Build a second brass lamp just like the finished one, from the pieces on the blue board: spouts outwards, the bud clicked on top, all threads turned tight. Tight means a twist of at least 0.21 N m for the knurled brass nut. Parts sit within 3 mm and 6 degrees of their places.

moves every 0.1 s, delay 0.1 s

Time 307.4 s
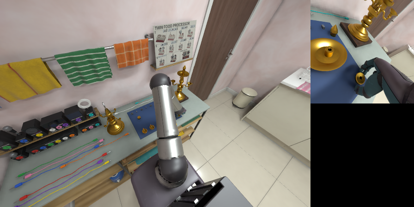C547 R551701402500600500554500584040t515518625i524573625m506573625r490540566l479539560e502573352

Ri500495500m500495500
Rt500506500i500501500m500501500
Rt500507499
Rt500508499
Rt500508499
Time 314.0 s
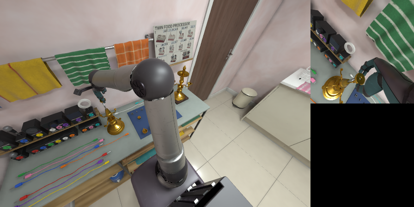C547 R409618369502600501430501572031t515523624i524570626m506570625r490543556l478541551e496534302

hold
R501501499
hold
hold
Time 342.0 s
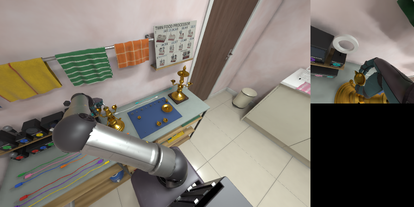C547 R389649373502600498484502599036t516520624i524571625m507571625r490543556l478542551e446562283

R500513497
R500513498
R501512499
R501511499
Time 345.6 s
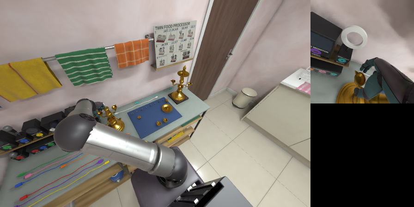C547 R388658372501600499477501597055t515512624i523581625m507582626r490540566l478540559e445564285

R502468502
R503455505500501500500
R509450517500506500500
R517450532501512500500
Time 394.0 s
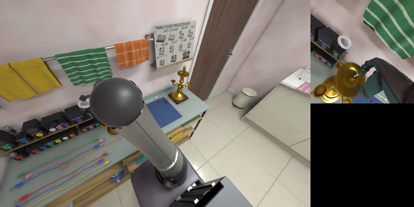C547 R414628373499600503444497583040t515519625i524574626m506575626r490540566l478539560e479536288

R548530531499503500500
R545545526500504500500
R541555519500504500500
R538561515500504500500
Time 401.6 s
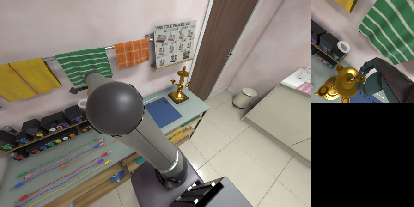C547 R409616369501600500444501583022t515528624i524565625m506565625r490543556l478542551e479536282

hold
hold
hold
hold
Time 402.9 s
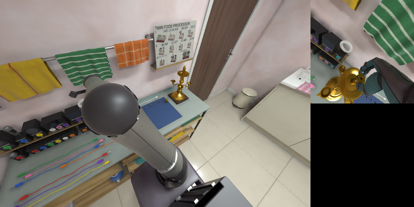C547 R408621369501600500444501583022t515528624i524565625m506565625r490543556l478542551e477537283

hold
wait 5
R502503499
R502508499
R502511499e494503500
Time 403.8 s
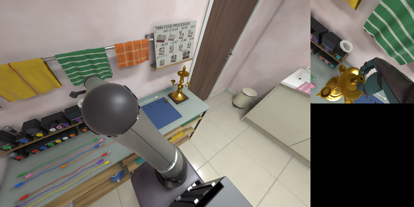C547 R408622369501600500444501583022t515528624i524565625m506565625r490543556l478542551e477537283

R502511500e494504500
R502507500e495503500
hold
hold
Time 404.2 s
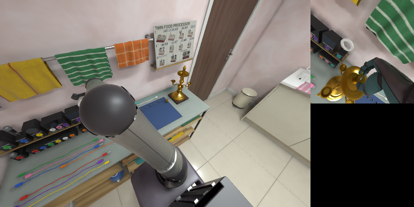C547 R408625368501600500444501583022t515528624i524565625m506565625r490543556l478542551e475538283

hold
R502501500500519500500
R502501500500538500500
R502499500500556500500
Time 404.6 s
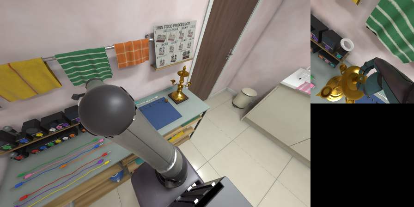C547 R408626368501600499446501584022t516528624i524565625m506565625r490543556l478542551e474538282

R503498499501565500500e432553455
R503498499501569500500t500517495m500490496
R503498499502571499500
R503498499501572499500
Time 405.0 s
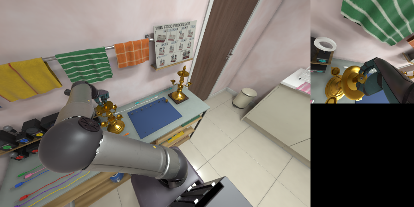C547 R408626369500600498504502600022t515528624i524565625m506565625r490543556l478542551e456551270

R503498498501572499500
R503499498501571499500
R503499498500570499500
R503499498500554499500
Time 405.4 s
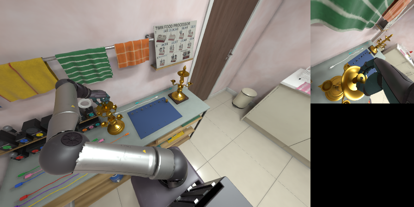C547 R408626369499600499572501570022t515528624i524565625m506565625r490543556l478542551e441569274

R504499498499534499500
hold
hold
R503498498
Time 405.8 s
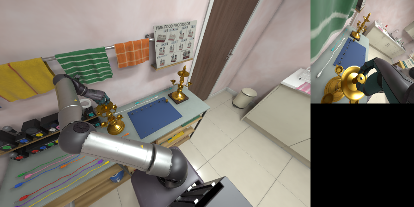C547 R409626368500600500596500529022t516527624i524565625m506564625r490543556l478542551e437577287

hold
hold
R503498498500498500500t499516496i498494499m500493497
R503499498501493500500t499507499i499498500m500497499
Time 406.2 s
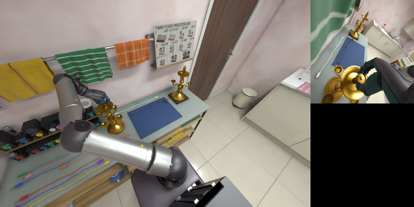C547 R409626368500600499596500528022t516527624i524565625m506564625r490543556l478542551e437577288

R502499499501475500500t500499500i500501500m500501500e503489471
R502499499500454501500t500498500i501503500m500503500
R502499499500437500500t499496500i501505500m500505500
R501498500500429500500
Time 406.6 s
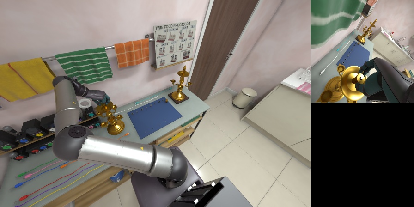C547 R409626368500600500585500552027t517524625i524567625m506566625r490543556l478542551e438575281

R501499500500425500500i500502500m500504500r500499501l500499501e541446459
R501500500501424500500i499501500r500499502l501497503
R501500498501423500500t499500499i499501500r500498506l501497504
R501500498501424500500r500499504l501499505
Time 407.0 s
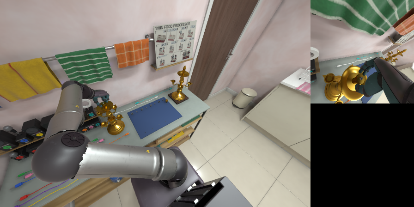C547 R408626369500600498525502597033t516522625i524570625m506571625r490542557l478540553e448559269

R500500497501429501500r500497504l500500504
R500499498502435502500r500499505l500500502
R499496498503446502500l500500502
R499493498503463502500r500501503
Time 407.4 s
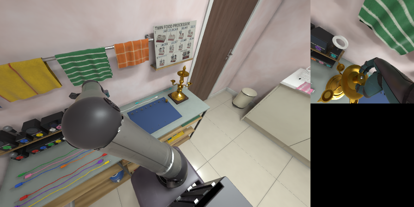C547 R408627369502600497455503589034t515522624i524571625m506571625r490540564l478539557e468541278

R499493498503479502500l501500502
hold
hold
Rl500500501
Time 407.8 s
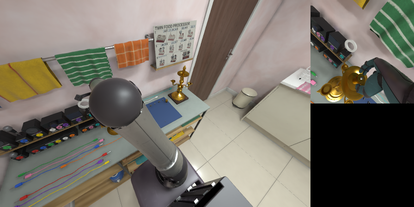C547 R408626368501600500435500576034t515522624i524571625m506571625r490540566l479539559e478536287

hold
hold
Rt500504500i500495500m500496500
hold
Ri500495500m500496500
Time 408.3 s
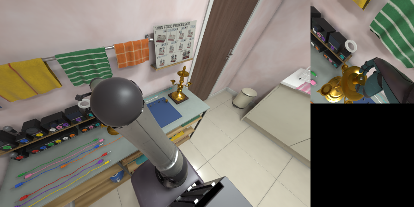C547 R408626369500600500434500575032t515523624i524570625m506570625r490540566l479539560e478536287

Rt500503500i500495500m500496500
Rt500503500i500497500m500496500
Rt500501500i500499500m500499500
Rt500508498i499496498m500497498r500500498l500500498
Rt501515496i499492497m500494497r500500497
R502500499500506500500t501517495i499491497m500492497l501500497
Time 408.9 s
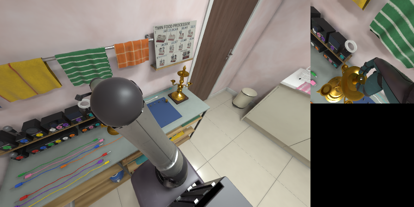C547 R408626369500600500434500575025t515526624i524565626m506566625r490540565l479539559e479536287

R502500499499521500500t501517495i499491497m499492497r500500497
R502500500500537500500r500500497l501501498
R503500500500552499500i498491498l501501498
R503499500501563499500t502516496r500500497l500500498e431549446
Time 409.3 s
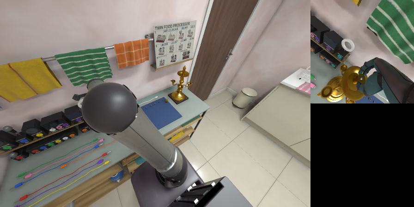C547 R408626368500600499452501588022t515528624i524565625m506566624r490540561l479540556e470540279

R503498500501570499500l500500498
R503498499502574499500
R503498499502576499500i498490497r500501497l500501498
R503499499502577499500
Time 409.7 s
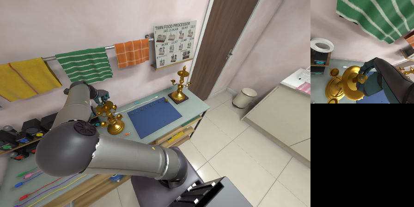C547 R408626369500600498512502599022t516528624i524565625m506565624r490540559l479540554e454553269

R503499498501576499500
R503499498500576499500t501517495r499501499l500501498
R504499498500562499500
R504499498499540499500
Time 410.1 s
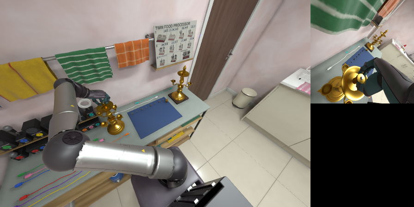C547 R408626369499600500580500560022t516528624i524565625m506565624r490541557l478541552e440571277

R504499497499520499500r500502499
hold
R503499498
hold
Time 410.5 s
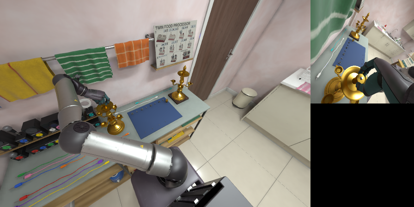C547 R409626368501600500596499529022t516527624i524564625m506564624r490543556l478542551e437577287

hold
Rt499517495i499491497m501495498
R503499498500498501500t499508498i499496499m500497499
R503499499500493501500t500499500i500501500m499500500
R502499499500475501500t500498500i500503500m499502500e502489472
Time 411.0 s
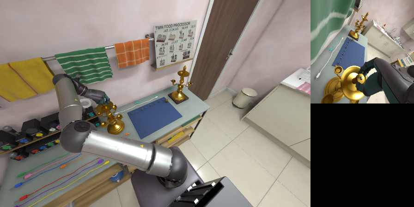C547 R409626368501600500596499528023t517527624i524564625m506564624r490543556l478542550e437577287

R502499499499455500500t500496500i500504500m500505500
R501499499500438500500
R501499500500429500500
R502499500500425500500t499500500i500503500m500502500r500498504l500499504
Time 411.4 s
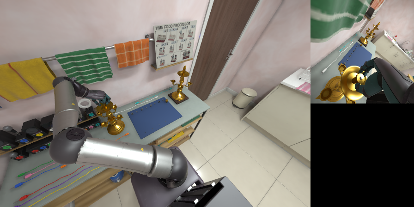C547 R409626368500600500581500559031t517523624i524568625m505568624r490543556l478542550e439572277

R502500500501423500500t498500500l500499503
R501500499501423500500m501502501r500498507l501498506
R501501498501424500500r500499504l500499503
R500500497501429501500r500500504
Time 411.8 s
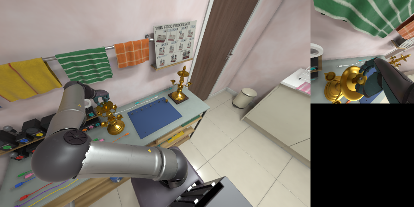C547 R409626369500600498516502599033t516522624i524571625m506570625r490541560l478540554e453554269

R500499497502435501500r500500502l500500502
R499496497502445502500r500500502
R499494498503463502500r500500502
Rl501500502
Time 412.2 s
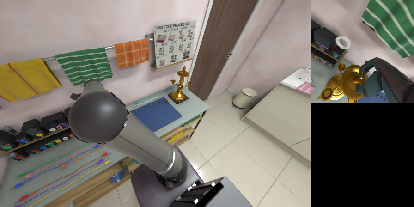C547 R408627369502600498449503586034t515522624i524571625m507571625r490541564l478540558e473539283

R500495498502491502500r500499501
hold
hold
hold
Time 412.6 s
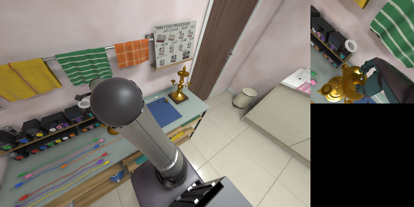C547 R408626368500600500434500575034t515522624i524571625m507571625r490540566l479539559e479536287

hold
Rt500505500i500495500m500495500
hold
Ri500495500m500495500
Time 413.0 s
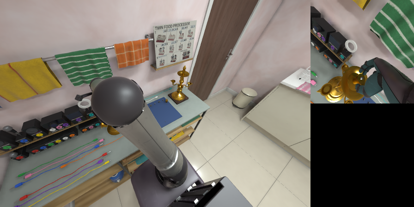C547 R408626368500600500434500575032t515523624i524570625m507571625r490540566l479540559e479536287

Rt500504500i500495500m500499500
Rt500499500i500495500
Rt500502499i499499499m500497499
Rt500509498i499496499m500494498r500501498l500500498
Rt501514496i499495498m499492497r500500497
R502500500500506500500t501513497r500500497l501500497
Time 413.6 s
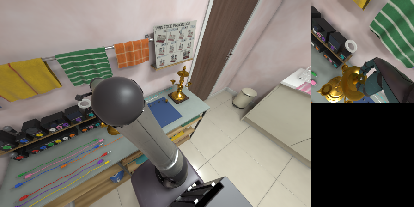C547 R408626368500600500434500575023t515527624i524565625m506567625r490540564l479540558e479536287

R502500500499521500500i499494498r500500497
R502500500500537500500t501512497r500500497l501501498e458520459
R502500500500552499500m500493498r500500497l500500498
R503499500501563499500t501513497i499493499r500500497l500500498
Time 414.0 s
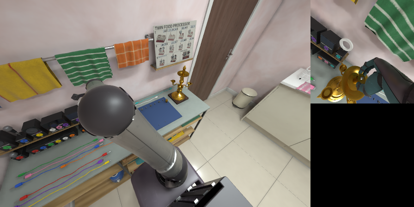C547 R408626369500600499459501591023t515528624i524565625m506566625r490540561l479540555e470540279

R503498500501570499500t501515496i498492498m500492498l500500498
R503498500502574499500t501517495i498491498m500491497r500501497l500501498
R503499499502576499500l500501498
R504499499502577499500l500501498
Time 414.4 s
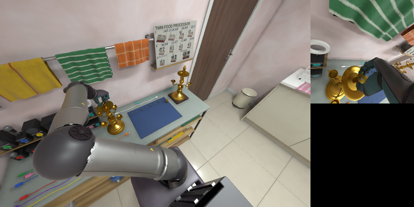C547 R408626369500600499522501598022t516528624i524565625m506565625r490541558l479541553e454553269

R504499498501577499500r499501499
R504499498500576499500
R504499498500562499500
R504499498499540499500t500518495r500502499l500501499
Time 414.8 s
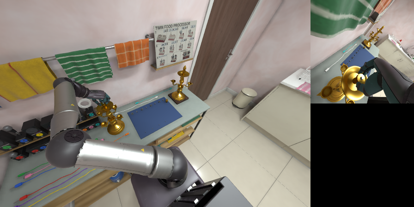C547 R408626369499600501585500552022t516528624i524565625m506565625r490541557l478541551e440571277

R504499497499520499500
hold
hold
hold
